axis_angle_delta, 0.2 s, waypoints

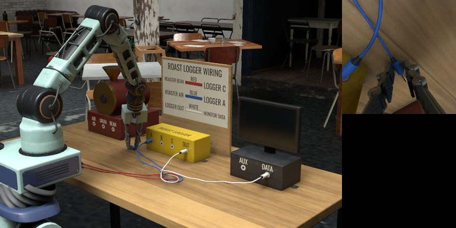R 563 171 28, 17 30 -94, -88 48 0, 22. Base. Camera -808 -1355 680, 70 67 -25, 69 -73 -1

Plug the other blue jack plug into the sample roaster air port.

position: -0.1 -0.2 0.0
base: 0.0 0.0 0.0
